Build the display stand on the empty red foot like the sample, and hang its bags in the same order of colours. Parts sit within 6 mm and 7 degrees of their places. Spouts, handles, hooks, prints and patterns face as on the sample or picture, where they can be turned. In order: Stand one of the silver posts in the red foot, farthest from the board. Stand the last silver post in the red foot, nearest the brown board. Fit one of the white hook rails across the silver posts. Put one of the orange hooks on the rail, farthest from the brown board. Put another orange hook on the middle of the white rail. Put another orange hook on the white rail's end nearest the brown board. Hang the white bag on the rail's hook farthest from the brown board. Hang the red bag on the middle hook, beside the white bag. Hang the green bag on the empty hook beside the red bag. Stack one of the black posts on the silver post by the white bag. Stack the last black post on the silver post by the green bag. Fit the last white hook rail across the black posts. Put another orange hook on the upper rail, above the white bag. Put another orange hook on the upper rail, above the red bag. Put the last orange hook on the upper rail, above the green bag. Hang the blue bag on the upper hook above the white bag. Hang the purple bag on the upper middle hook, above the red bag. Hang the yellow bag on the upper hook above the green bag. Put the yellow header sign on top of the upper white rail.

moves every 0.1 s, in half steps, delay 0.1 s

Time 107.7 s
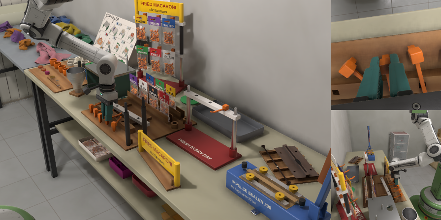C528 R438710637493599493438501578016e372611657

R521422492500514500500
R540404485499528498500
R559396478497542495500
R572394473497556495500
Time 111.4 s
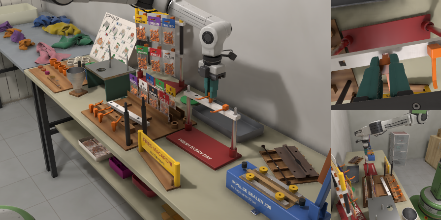C528 R543668598500600500561500421016e483584649

R498522499
R500518500
R500510500
hold
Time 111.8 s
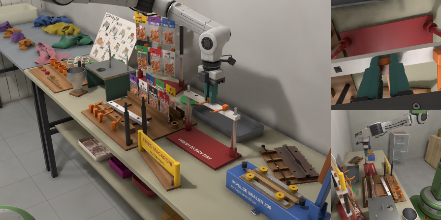C528 R543673598501600500561500421016e483587648

R500502500
hold
hold
hold
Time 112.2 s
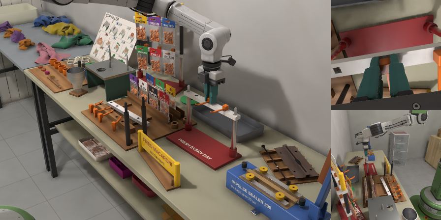C528 R543673598500600500561500421016e483587648

Re494516500
Re485534500
Re482544499
Re484540497
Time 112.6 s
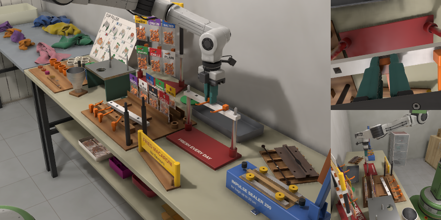C528 R543673598500600500561500421016e482590648

hold
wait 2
R500502500500500500514
hold
hold
